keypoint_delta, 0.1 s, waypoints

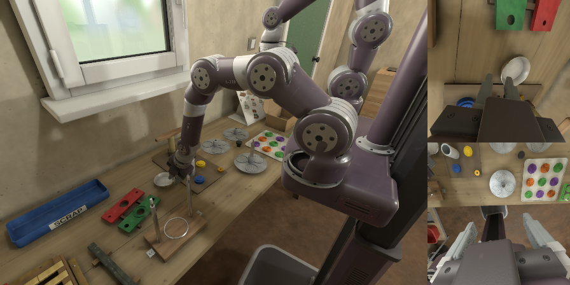R 195 245 800, 0 100 0, 56 0 83, 94. L -157 602 665, -33 91 24, -74 -41 53, 26. Base. Camera 666, 1 53 85, 100 -1 0

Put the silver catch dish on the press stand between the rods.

R501500500 L483530515499499500500499501 B500500500
